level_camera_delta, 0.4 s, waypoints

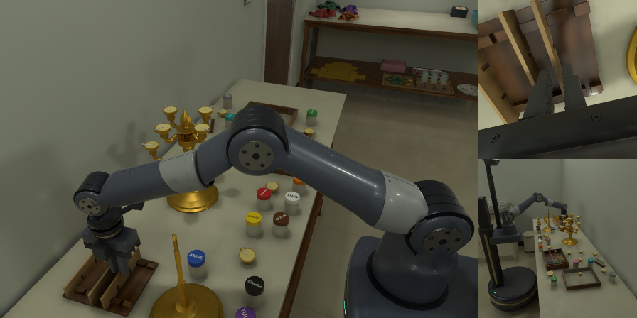R -277 670 528, 0 100 0, 96 0 -29, 15. Base. Camera 729, 0 57 82, 100 0 0

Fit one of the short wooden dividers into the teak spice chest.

R499534500 B500500500
